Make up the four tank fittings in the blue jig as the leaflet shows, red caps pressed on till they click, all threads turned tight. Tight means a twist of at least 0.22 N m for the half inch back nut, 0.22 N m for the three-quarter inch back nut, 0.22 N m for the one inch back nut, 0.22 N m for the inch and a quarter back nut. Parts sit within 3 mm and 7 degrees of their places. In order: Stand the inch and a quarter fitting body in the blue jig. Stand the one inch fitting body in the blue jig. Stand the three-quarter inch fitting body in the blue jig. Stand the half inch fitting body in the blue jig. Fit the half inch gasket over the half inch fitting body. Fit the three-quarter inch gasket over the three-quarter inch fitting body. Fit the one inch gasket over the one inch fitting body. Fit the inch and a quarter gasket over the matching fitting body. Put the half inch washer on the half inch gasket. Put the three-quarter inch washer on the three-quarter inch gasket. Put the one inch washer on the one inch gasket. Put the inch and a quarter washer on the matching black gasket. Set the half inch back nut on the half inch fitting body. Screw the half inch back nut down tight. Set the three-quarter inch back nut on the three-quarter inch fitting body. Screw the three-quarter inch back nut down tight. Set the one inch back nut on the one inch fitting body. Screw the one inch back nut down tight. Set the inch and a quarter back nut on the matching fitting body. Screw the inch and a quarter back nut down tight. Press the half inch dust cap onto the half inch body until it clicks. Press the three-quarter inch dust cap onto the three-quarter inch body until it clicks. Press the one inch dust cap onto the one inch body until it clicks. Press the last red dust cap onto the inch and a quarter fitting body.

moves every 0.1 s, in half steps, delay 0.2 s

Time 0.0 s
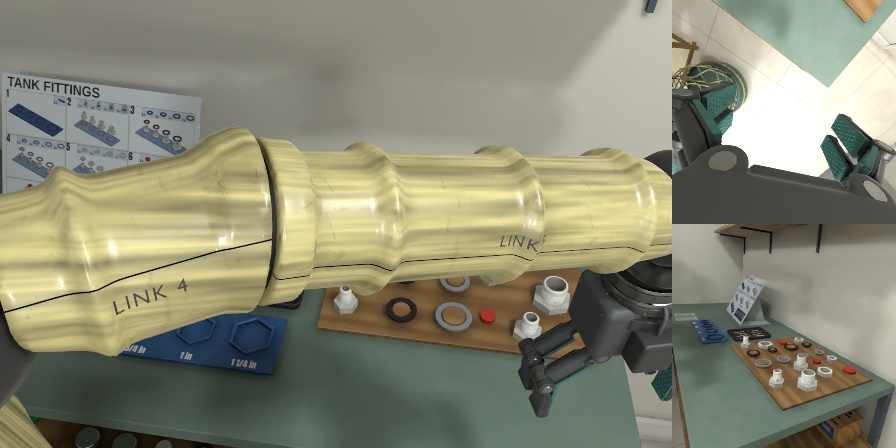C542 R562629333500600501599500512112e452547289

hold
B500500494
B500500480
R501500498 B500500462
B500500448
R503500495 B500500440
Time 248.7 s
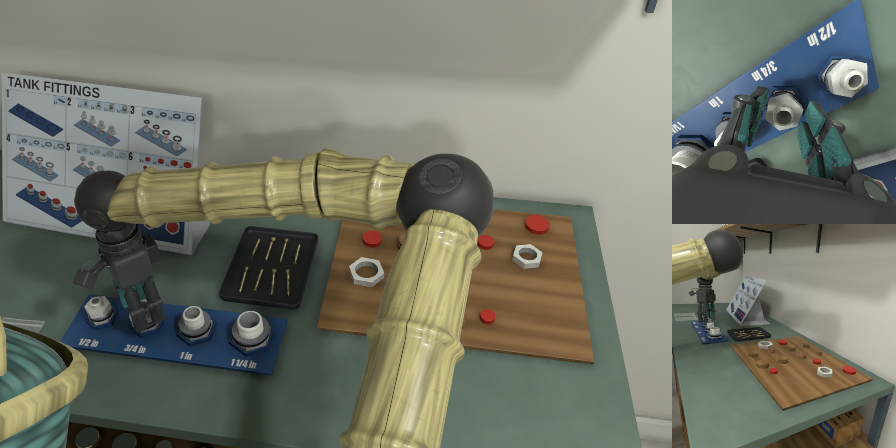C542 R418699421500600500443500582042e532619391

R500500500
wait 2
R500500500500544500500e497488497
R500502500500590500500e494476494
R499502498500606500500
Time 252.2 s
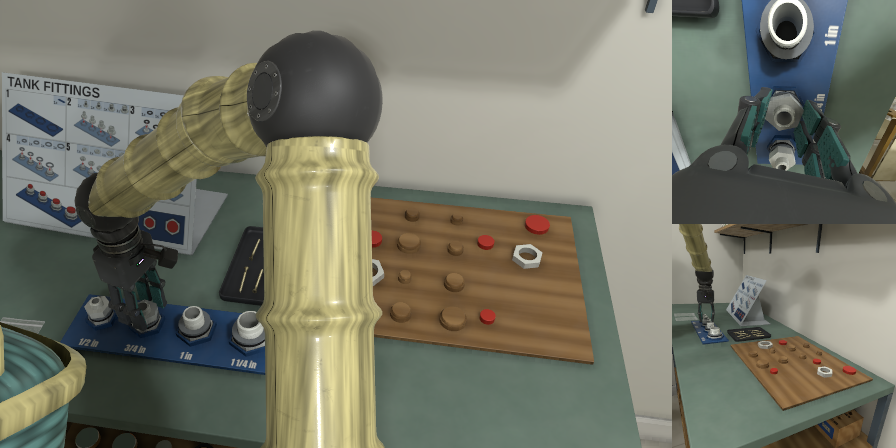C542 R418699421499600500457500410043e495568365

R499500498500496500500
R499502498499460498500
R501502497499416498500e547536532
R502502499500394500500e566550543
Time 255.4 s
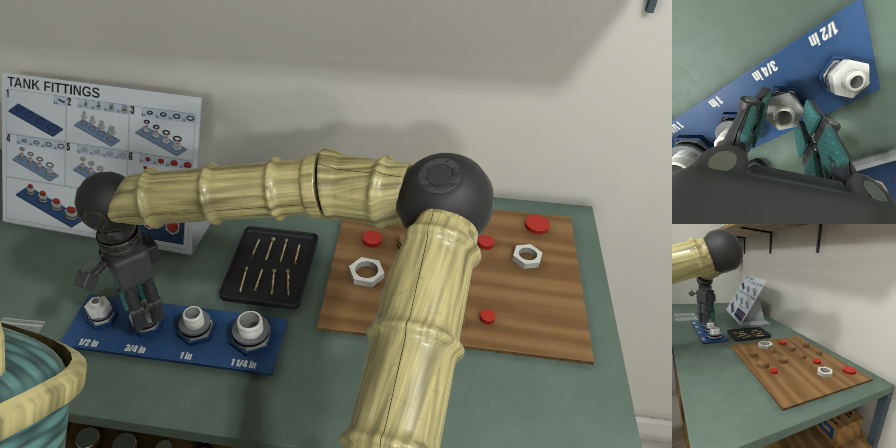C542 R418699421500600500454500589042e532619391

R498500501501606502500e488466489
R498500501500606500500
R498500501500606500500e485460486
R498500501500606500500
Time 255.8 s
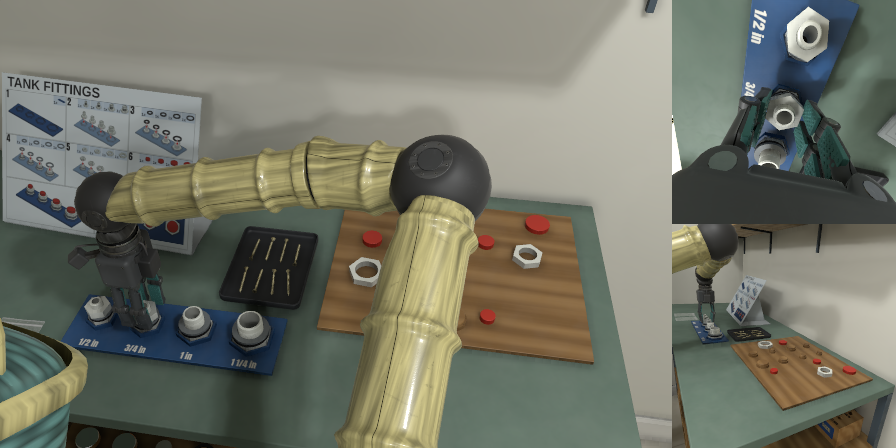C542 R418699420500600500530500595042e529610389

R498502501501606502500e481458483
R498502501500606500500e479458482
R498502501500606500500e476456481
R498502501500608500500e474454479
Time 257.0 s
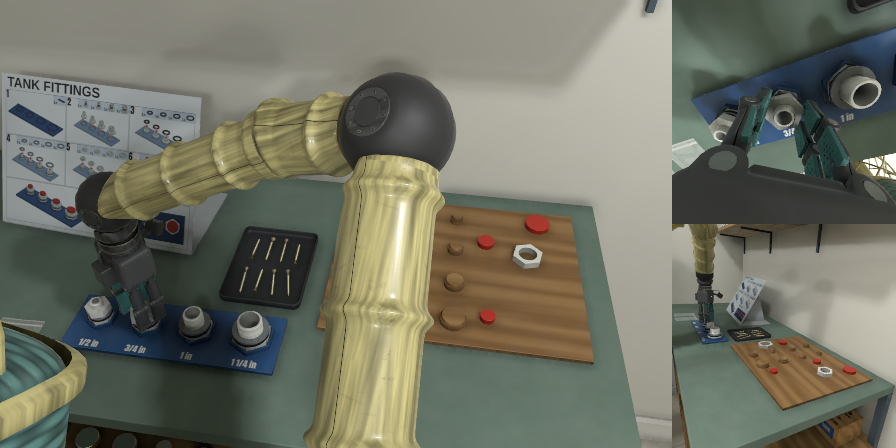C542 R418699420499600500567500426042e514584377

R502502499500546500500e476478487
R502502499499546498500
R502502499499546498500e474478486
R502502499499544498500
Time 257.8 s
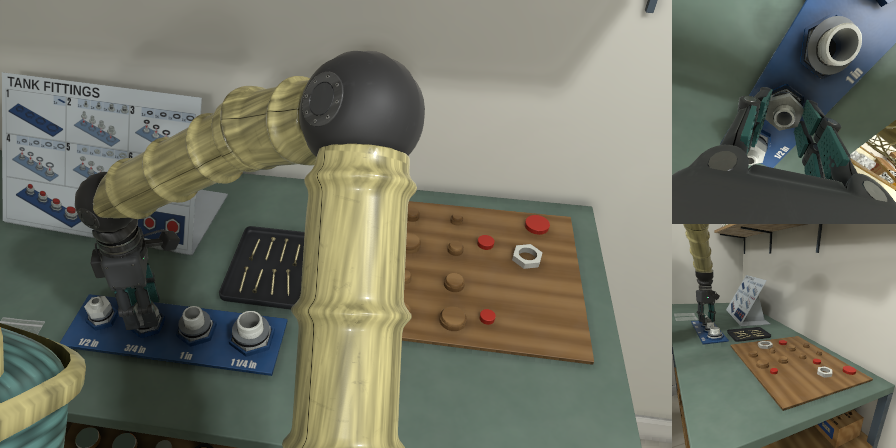C542 R418699421499600500518500402042e506576372

hold
hold
R502502499500506500500
R502502499499512498500e495498498
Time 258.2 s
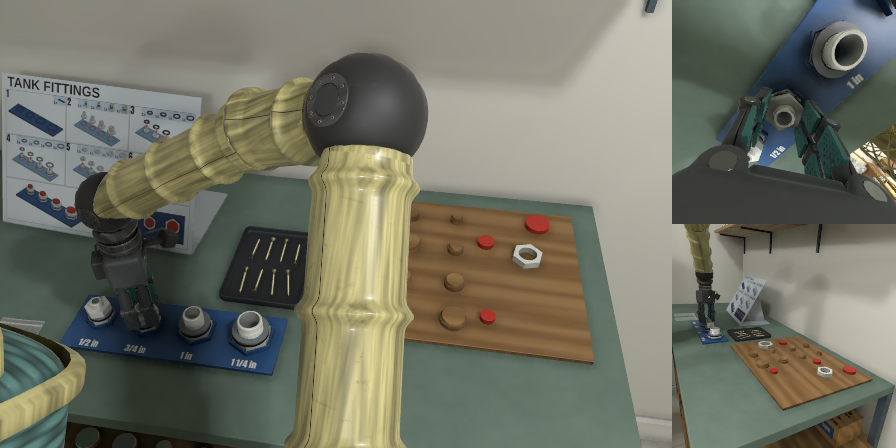C542 R418699421499600500522500402042e507577372

R502504499499516498500
R502504499500516500500
hold
hold
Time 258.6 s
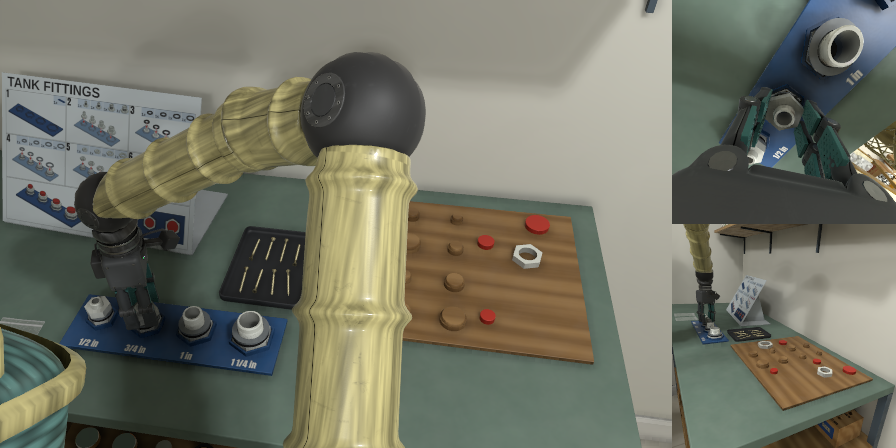C542 R418699421500600500515500401042e506576372

R500500500500500500500
hold
hold
hold
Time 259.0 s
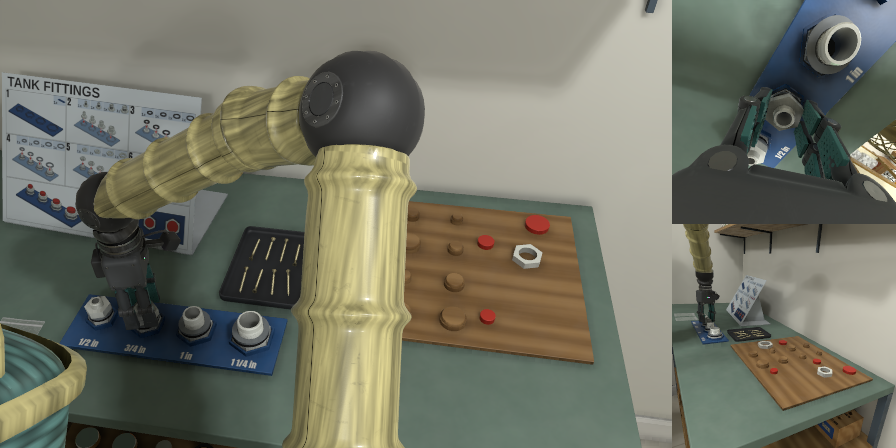C542 R418699421499600500513500401042e506576371

R500502500499502498515
R502500499
R502490499
R503474501502498499508
R514454504502496499500e524486483
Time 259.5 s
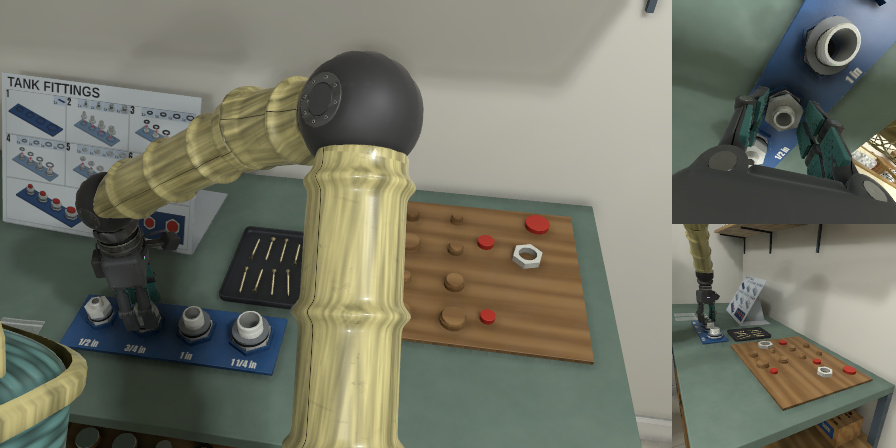C542 R418699421500600500513500401057e505576371

R534446507500492500500
R566462513500488500500
R591484519500482500500e585508488
R603494522500478500500e596518490
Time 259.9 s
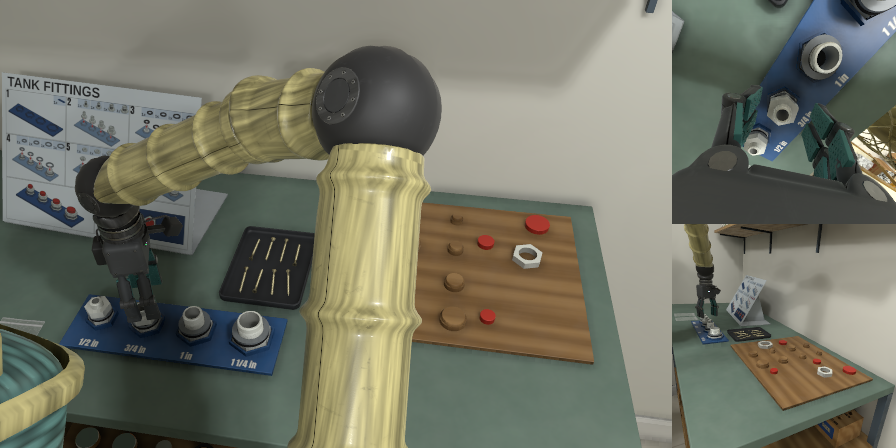C542 R422691421500600500516500401064e511573368

R605498521498478501500e593520487
R603498522499480498500e587520483
R603498522499480498500e585522481
R603500522499480498500e583522478
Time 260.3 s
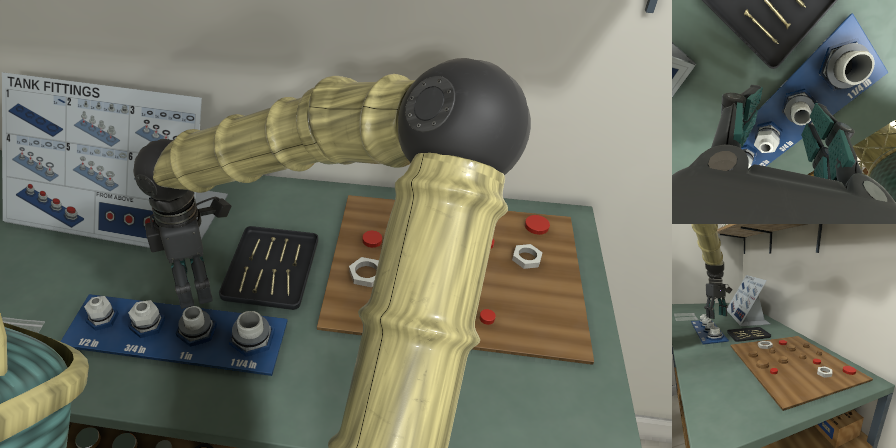C542 R443688426499600500530500405064e530575364

R603500522500478500500e580524475
R602498520500478500500e578526473
R603498522501480497500e573526473
R601498522501480497500e569528472
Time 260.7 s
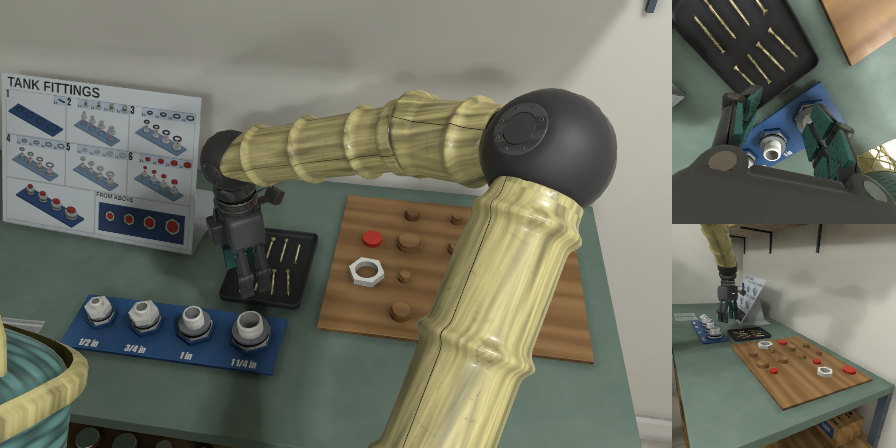C542 R465688430499600500545500411064e549581360

R603498522499478498500e566530471
R603498522500478500500e564530470
R603498522500480500500e560528471
R603498522499480498500e555530470
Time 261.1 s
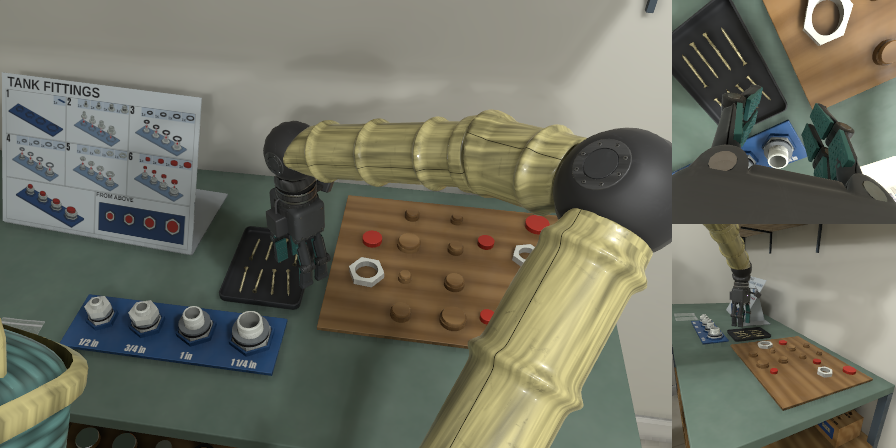C542 R488688435500600500559500419064e565587353

R601498522501480497500e552530472
R601498522501480497500e549530470
R603498522500480500500e545530472
R603500522500478500500e541530473
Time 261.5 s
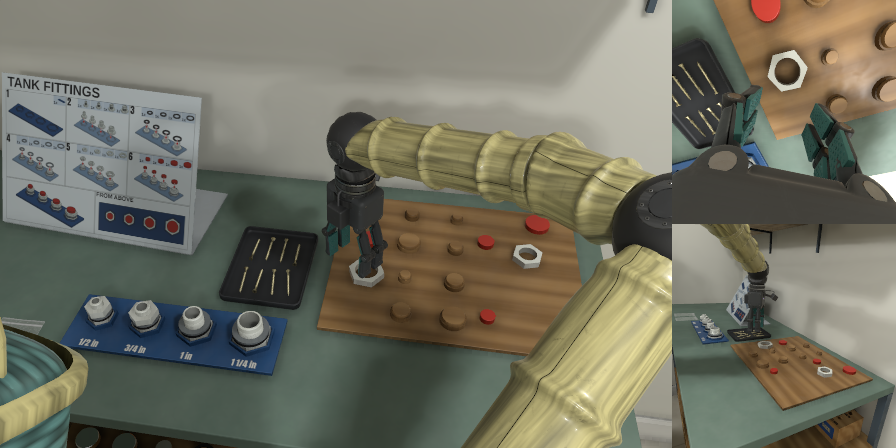C542 R511688439500600500571500429064e578594347

R603500522501480497500e538528476
R603502522501480497500e533528480
R603504522499482498500e530528481
R601508522499484498500e526530485
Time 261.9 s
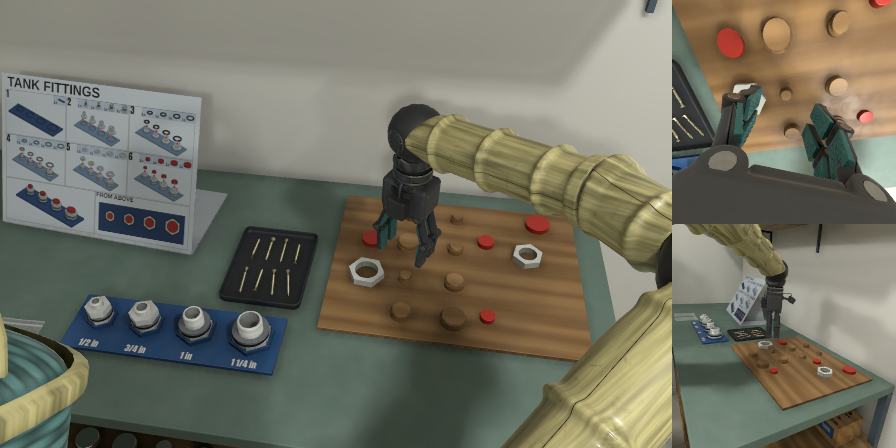C542 R533688444499600500581501441064e587601341

R601512522502486499500e525530487
R601518522502488499500e522530490
R600520520499490498500e520532495
R600526520499492498500
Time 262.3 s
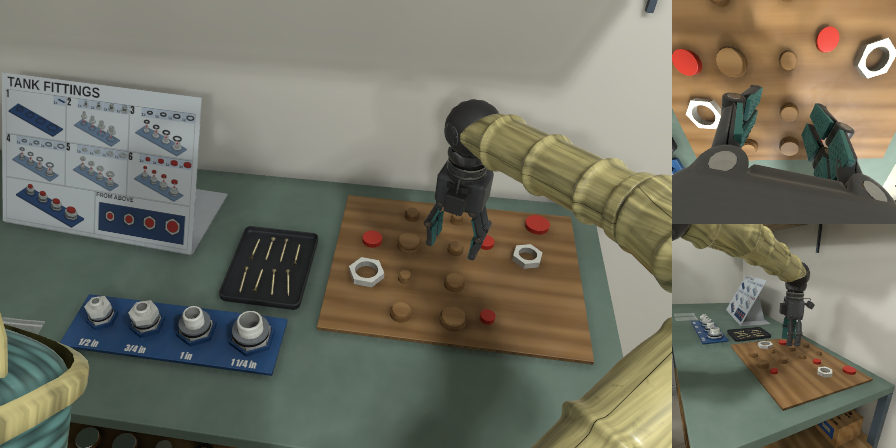C542 R556690449499600500588501452064e594608337

R598530521
R585530519502498499500
R571528516501498497500e508528506
R548520511
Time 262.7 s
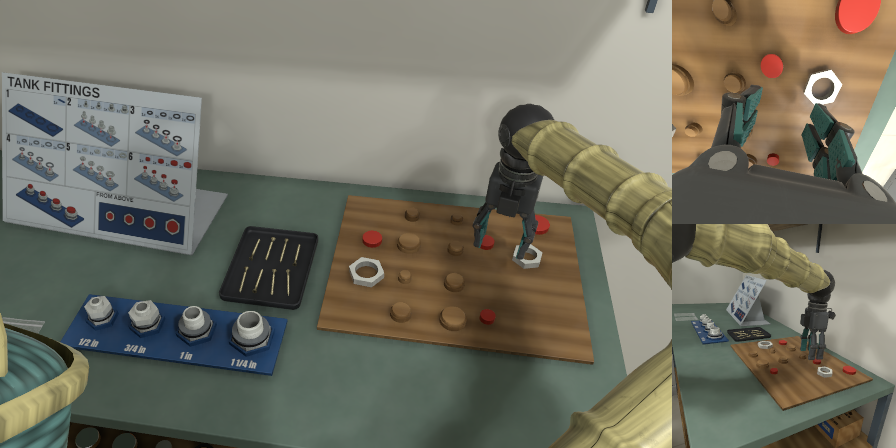C542 R578695453499600499591500458064e597614337

R530512507
R512502504
hold
R497500499
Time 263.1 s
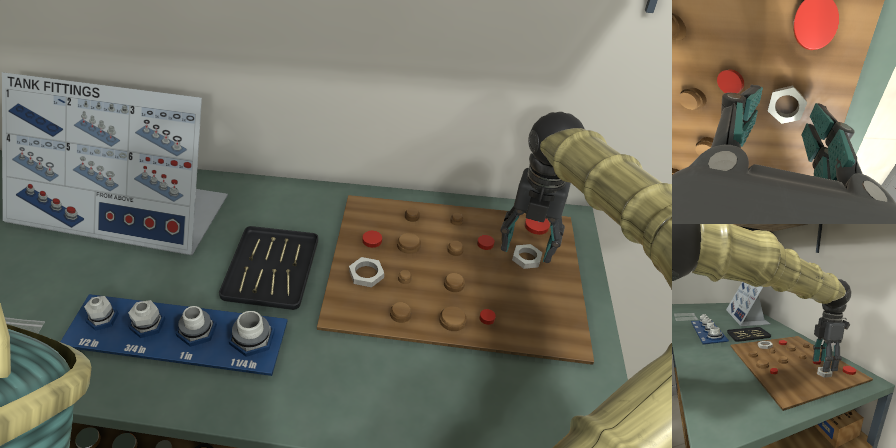C542 R590700455500600500591500459064e598619338

hold
hold
hold
hold
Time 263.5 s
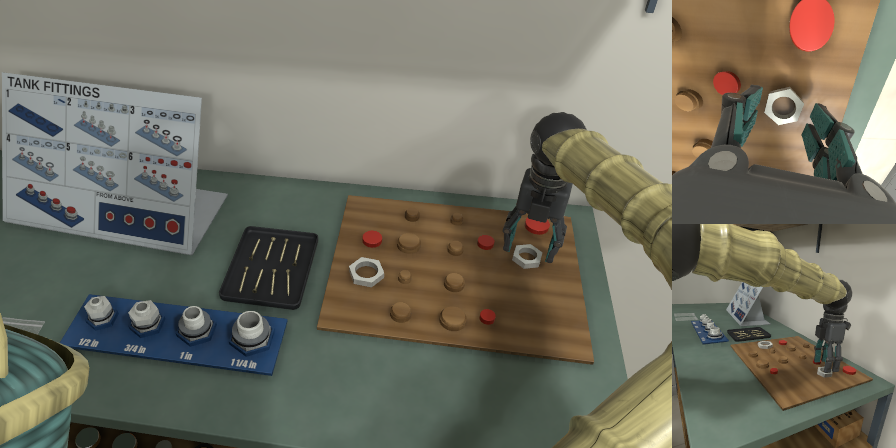C542 R591701455500600500591500458064e598619338

R498498501
R496498501
hold
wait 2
R498510501
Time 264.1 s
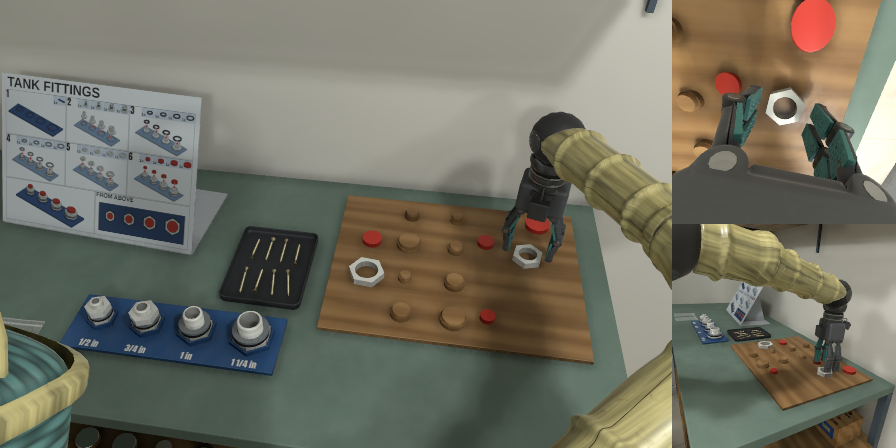C542 R591700456500600500591500458064e598619338

R498520501
R500526500
R500522500
R497512499
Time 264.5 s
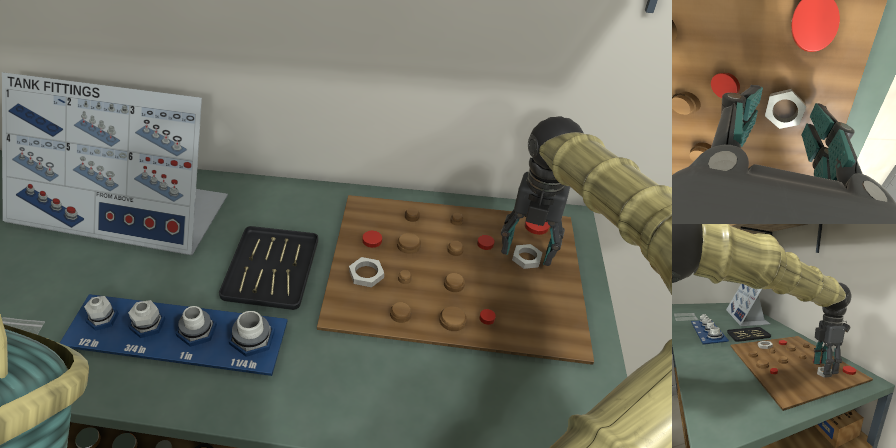C542 R591703456500600500591500458064e598619339

hold
hold
R500498500500500500480
hold
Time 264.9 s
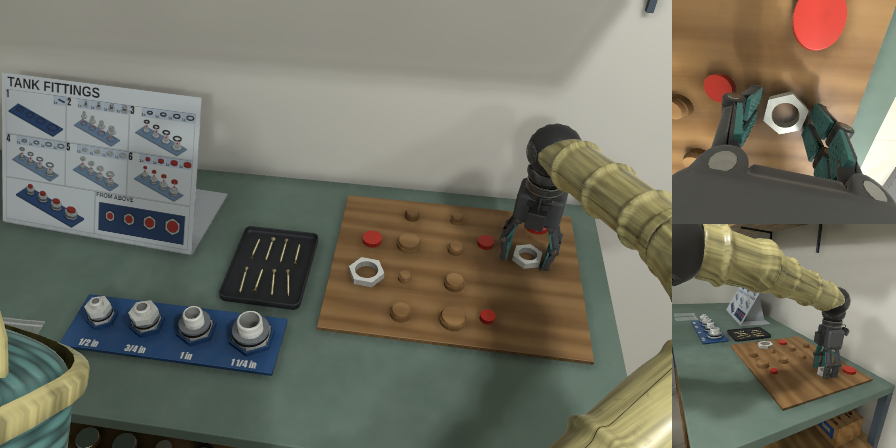C542 R590706456500600500591500458064e598620339

hold
hold
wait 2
R498488501
R496472499
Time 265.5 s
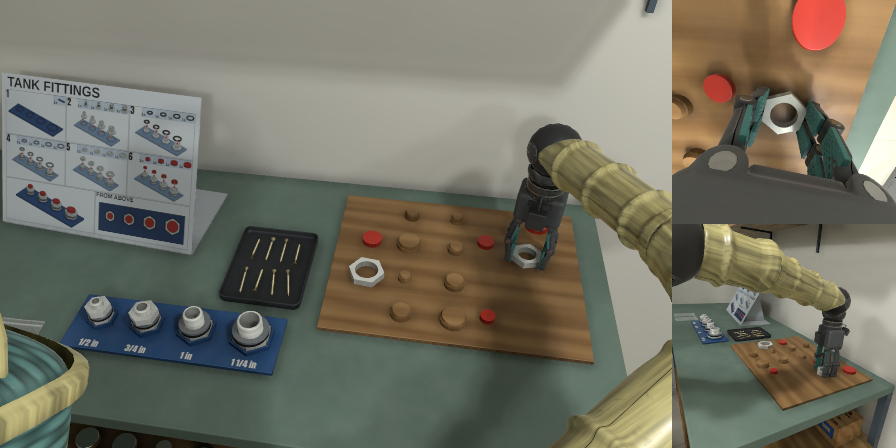C542 R591706456500600500591500459049e598620339

R488450496e501486489
R476440491500498500500
R444454484500496500500
R411476476500496500500e496476489
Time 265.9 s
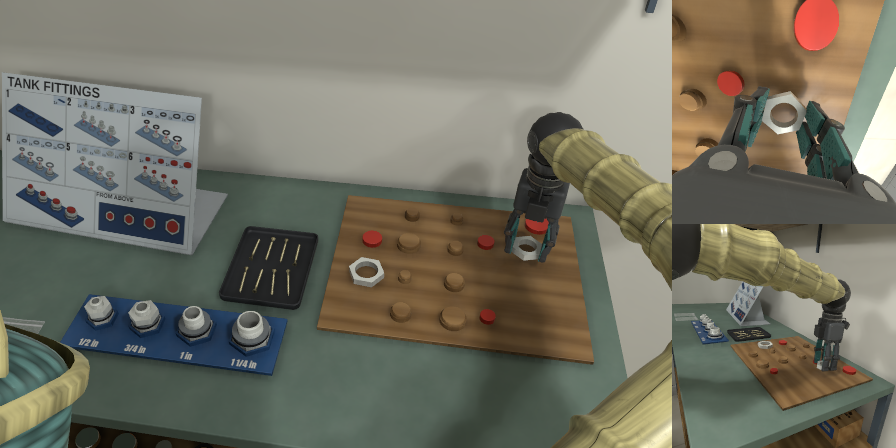C542 R589699455500600500591500459049e598618338

R395490473500496500500e496480493
R395494471499494503500e493480498
R395496471499494503500e490480501
R393496471500494500500e487480505
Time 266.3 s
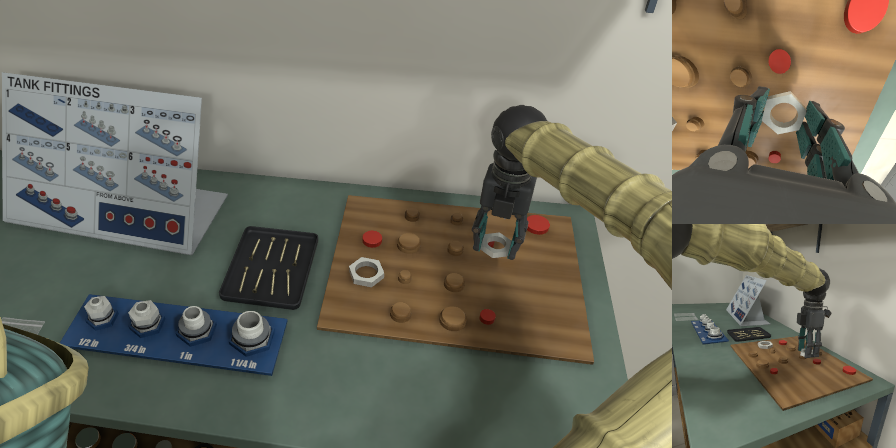C542 R570694450500600501592500462049e597613336

R390494470500494500500e482478510
R392494470e481478513
R395494471499496503500e478478516
R395496471498494501500e473478520
